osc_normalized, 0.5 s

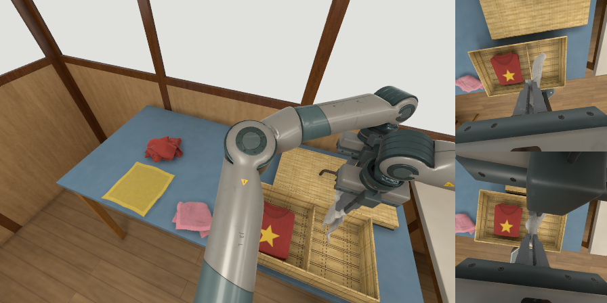R 549 61 1143, 17 0 -99, 1 -100 0, 9. L 624 61 1144, -17 0 -98, 1 -100 0, 9. Base. Camera 168 255 1658, 64 25 -72, 37 -93 1

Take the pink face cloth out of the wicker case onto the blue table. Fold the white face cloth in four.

[-0.060, -0.050, -0.332, 0.141, 0.020, 0.183, 0.93, -0.067, 0.005, -0.327, 0.144, 0.022, 0.166, 0.91, 0.000, 0.000, 0.000]
